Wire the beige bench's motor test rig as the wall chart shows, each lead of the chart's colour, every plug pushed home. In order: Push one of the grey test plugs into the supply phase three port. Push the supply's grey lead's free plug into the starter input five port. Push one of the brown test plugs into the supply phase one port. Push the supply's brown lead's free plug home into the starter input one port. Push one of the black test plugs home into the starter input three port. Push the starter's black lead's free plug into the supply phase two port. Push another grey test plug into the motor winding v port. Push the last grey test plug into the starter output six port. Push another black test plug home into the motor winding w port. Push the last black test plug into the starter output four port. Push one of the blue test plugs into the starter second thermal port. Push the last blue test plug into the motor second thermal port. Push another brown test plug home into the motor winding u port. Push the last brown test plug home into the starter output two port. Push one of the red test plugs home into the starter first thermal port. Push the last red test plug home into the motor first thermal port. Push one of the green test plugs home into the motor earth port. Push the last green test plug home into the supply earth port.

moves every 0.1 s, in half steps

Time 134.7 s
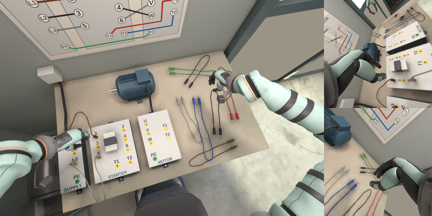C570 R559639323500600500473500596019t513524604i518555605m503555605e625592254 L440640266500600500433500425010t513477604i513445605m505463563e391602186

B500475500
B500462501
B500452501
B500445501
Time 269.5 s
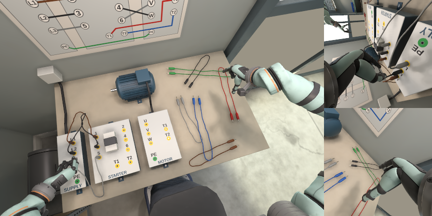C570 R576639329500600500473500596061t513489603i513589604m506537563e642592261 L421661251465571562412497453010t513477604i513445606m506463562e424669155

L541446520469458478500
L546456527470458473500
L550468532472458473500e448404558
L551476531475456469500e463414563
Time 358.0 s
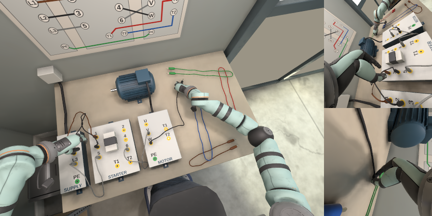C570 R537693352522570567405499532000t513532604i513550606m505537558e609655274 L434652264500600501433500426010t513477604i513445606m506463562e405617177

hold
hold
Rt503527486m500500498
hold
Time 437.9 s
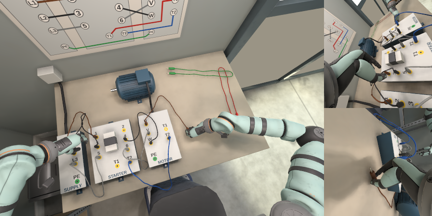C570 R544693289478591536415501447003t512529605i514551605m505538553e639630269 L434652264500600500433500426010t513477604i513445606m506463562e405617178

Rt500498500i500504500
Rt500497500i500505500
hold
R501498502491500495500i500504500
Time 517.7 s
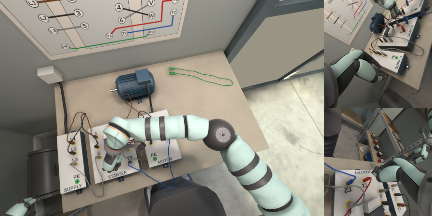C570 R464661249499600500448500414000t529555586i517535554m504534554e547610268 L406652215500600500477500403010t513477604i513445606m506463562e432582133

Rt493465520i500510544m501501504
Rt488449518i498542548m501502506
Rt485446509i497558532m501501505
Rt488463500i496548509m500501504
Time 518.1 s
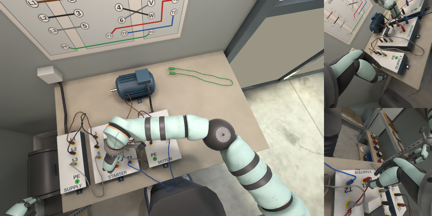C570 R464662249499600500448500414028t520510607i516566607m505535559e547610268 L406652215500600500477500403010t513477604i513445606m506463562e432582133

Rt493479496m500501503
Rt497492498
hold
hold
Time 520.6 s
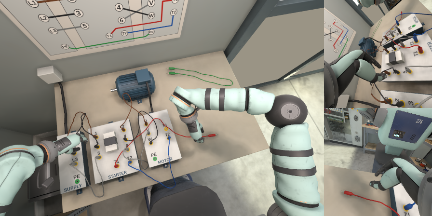C570 R552659277557582499500500400009t513524605i513554605m505536563e587595281 L434652265500600500433500425010t513477604i513445606m506463562e407601177

R568572520502482478500
R554580515502482480500
R544580508502484484500
R536570505502488488500
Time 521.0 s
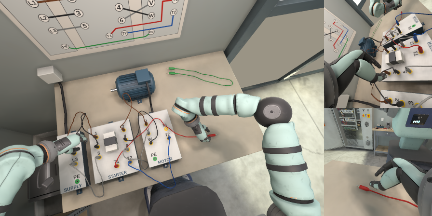C570 R563677280568573507511499401009t513524605i513554605m505536563e585603283 L434652265500600500433500425010t513477604i513445606m506463562e407601177

R531558502501492491500
R525548503
R520536502502498499500
R513518499
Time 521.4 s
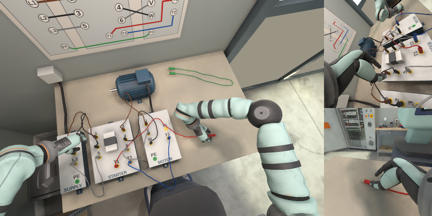C570 R568687282570571510514499401009t513524605i513554605m505536563e584610284 L434652265500600500433500425010t513477604i513445606m506463562e407601177

R506504498
hold
hold
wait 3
L503496501
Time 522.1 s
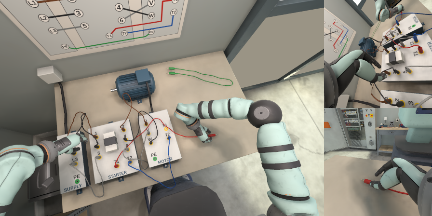C570 R568687281570571510514500401009t513524605i513554605m505536563e585611284 L434652265500600500433500425010t513477604i513445606m506463562e407601177

hold
hold
hold
R506510500
R511520500
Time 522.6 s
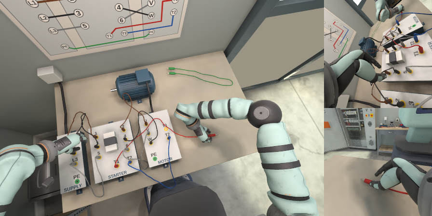C570 R569688282570571510514500401009t513524605i513554605m505536563e585612284 L434652265500600500433500425010t513477604i513445606m506463562e407601177

R513520499
R513518499
R511514500
R508510499
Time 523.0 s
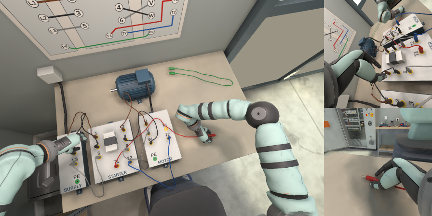C570 R571693282570571510514500401009t513524605i513554605m505536563e585615285 L434652265500600500433500425010t513477604i513445606m506463562e407601177

hold
hold
R504500498t499503500i500499501
Rt499506500i500497501
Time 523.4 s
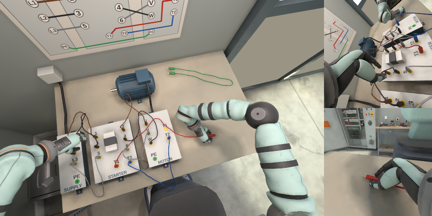C570 R571693282570571510514500401009t514524605i513554605m505536563e586615285 L434652265500600500433500425010t513477604i513445606m506463562e407601177

Ri500496500
Rt499506500i500494500
Rt499506500i500493500
Rt499502500i500496500
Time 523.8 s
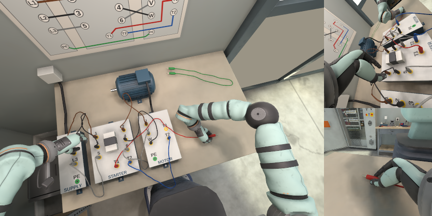C570 R571693282570571510514500401002t514529605i513551607m505536563e586615285 L434652265500600500433500425010t513477604i513445606m506463562e407601177

Rt500511496i502489496m500500499
Rt501522490i504479490m500500497
Rt503530484i506472484
Rt502529485i505474485m500500497
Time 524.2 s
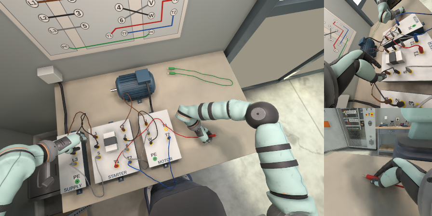C570 R571693282570571510514500401000t514531604i513549605m505536560e586615285 L434652265500600500433500425010t513477604i513445606m506463562e407602177

R502500499t503529486i506472485m500500497
hold
Rm500500497
hold
hold
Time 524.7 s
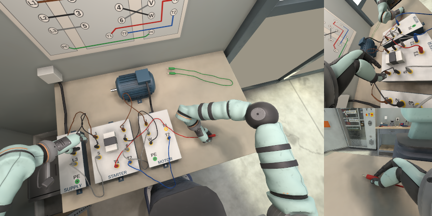C570 R571693282570571510514500401000t514531604i513549605m505537556e585615285 L434652265500600500433500425010t513477604i513445606m506463562e407602177

Rm500500498
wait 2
R502488499m500500498
R502476499
R501464497t501522490i504477489m500501498
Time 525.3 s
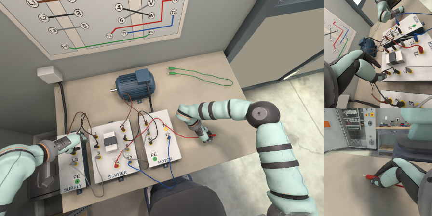C570 R571691282570571510514500401000t514531604i513549605m505537554e586613285 L434652265500600500433500425010t513477604i513445606m506463562e407602177

R501454497502502504500t500514495i503485494
R499444498499508513500t500513495m500501499
R494436500497514525500
R488428503498520533500t502516495i502484494
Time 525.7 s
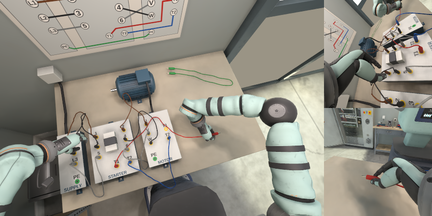C570 R569680282562578506509501400001t513530604i515549606m505538553e593604284 L434652265500600500433500425010t513477604i513445606m506463562e407601177

R484422502499524539500t503519493i502481492
R477420503500524543500t503522491i502479490
R475424502501526545500t504524489i502476488
R466434501504526546500t504527487i504474486
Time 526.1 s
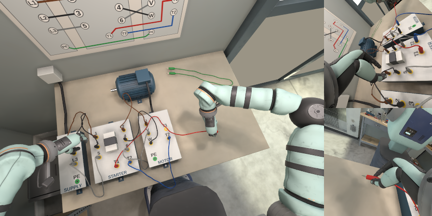C570 R563663282534594497490501401001t513530605i514549606m505538553e610597280 L434652265500600500433500425010t513477604i513445606m506463562e407601177

R458442502506526545500t505529485i505472484
R450454503510526546500i505472485
R443466504512528545500
R438480502514528546500
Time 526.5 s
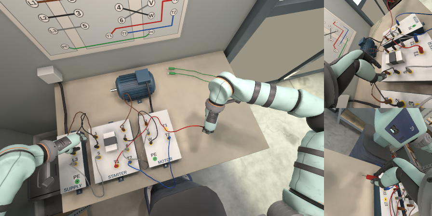C570 R551653283500600501470501405000t513531604i514549605m505538553e620597277 L434652265500600500433500425010t513477604i513445606m506463562e407602177

R434492501516526545500
R432498502518526544500
R429504501522528543500
R426510500524528542500
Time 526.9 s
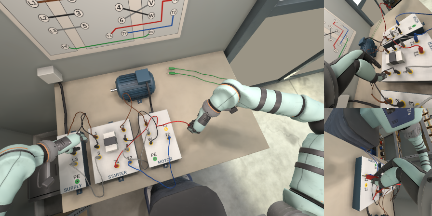C570 R534652285470593519451501413000t513531604i514549606m505538553e625602276 L434652265500600500433500425010t513477604i513445606m506463562e407602177

R426514500525526540500
R431524500526524537500
R437538500526522532500
R460550497521518526500
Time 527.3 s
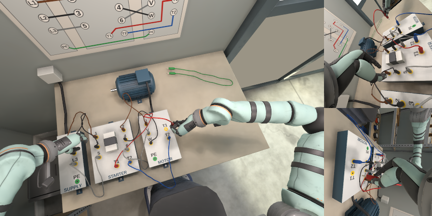C570 R518657286452577543435501424000t513531604i514549606m505538553e623606278 L434652265500600500433500425010t513477604i513445606m506463562e407602177

R481554495516512519500e478504509
R494552492508506510500e484510509
R501542493502500504500e488522507
R502524495t504522491i504478490e495516504
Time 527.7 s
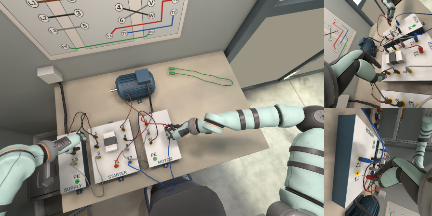C570 R515668286448569550430500428000t513531604i514549606m505538553e621608279 L434652265500600500433500425010t513477604i513445606m506463562e407602177

Rt503514495i502485494e494506502
Rt503513495
R501498497i502486495
hold
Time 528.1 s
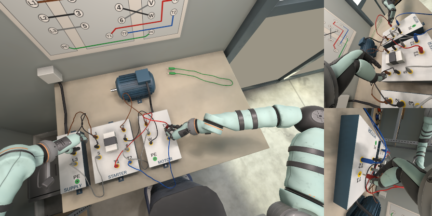C570 R515669286448569550431500428001t516530605i513549605m505538552e620609280 L434652265500600500433500425010t513477604i513445606m506463562e407602177

hold
hold
hold
R500500496502500499500
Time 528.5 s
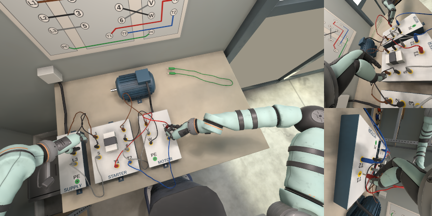C570 R515669286448569550431500428001t516530605i513550606m505538552e620609280 L434652265500600500433500425010t513477604i513445606m506463562e407602177

R498504494505500496500t500514495
R495506493505500496500
R497506497504500498500
R503504501e496500502
